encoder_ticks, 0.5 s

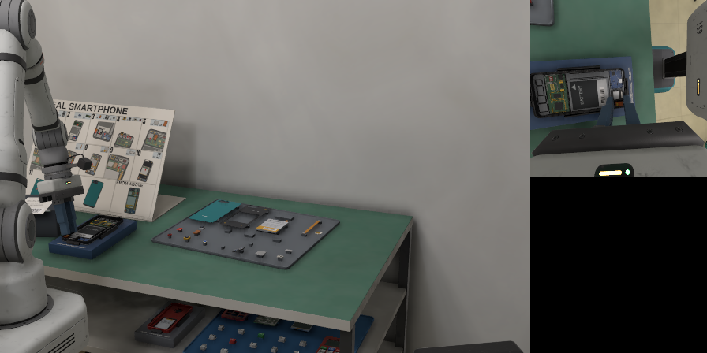R joints -25 22 124 -13 49 -58, 406 124 853, -16 -26 -95, -98 -3 17, 18. Torso joints 427. Base. Camera -952 -996 1539, 87 39 -31, 41 -91 -1
1758,2300,3462,1906,2609,1387,18,427,0,0,2048

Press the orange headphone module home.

1744,2275,3498,1862,2557,1447,11,427,0,0,2048
